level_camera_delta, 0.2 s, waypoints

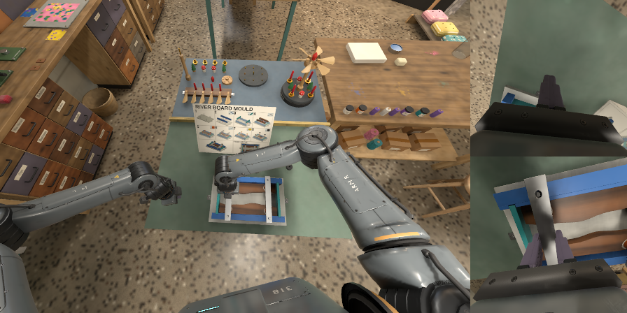R -30 791 144, 0 100 0, 100 0 -5, 28. L -273 754 115, 0 100 0, -21 0 98, 0. Base. Head -12 67. Camera 1706, 0 92 39, 100 0 0

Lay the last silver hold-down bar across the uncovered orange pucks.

R500502500500500500472 L500500500500500500501 B500500500
